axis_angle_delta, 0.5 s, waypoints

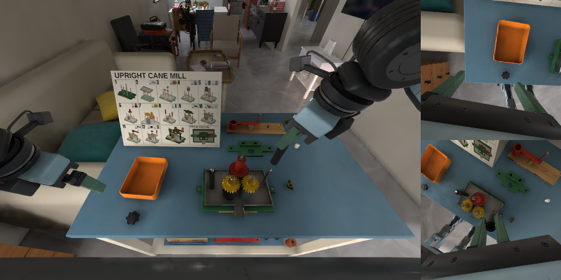R 409 -169 258, 19 19 -96, 70 -71 -1, 18. L 342 311 185, 16 -2 -99, -18 -98 -1, 110. Base. Head 0 48. Camera 183 0 510, 67 0 -74, 0 -100 0

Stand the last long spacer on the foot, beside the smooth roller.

right position: 0.0 0.1 -1.0; rotation: 0.08 0.37 0.92 0.5; gripper: 0.0
left position: 0.0 0.0 0.0
base: 0.0 0.0 0.0
